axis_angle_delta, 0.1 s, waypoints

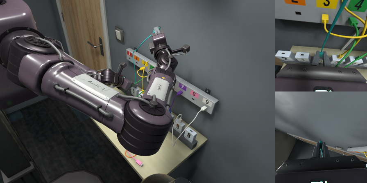R 578 -124 475, 54 81 22, 38 0 -93, 8. L 560 13 118, 80 0 -60, 0 -100 0, 11. Base. Camera 17 -689 796, 48 60 -63, 78 -63 0

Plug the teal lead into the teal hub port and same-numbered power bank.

right position: 0.1 -0.1 -0.1; rotation: -0.79 -0.56 0.26 0.6; gripper: 0.0
left position: -0.1 0.0 -0.9; rotation: 0.34 0.94 -0.01 0.5; gripper: 0.0
base: 0.0 0.0 0.0
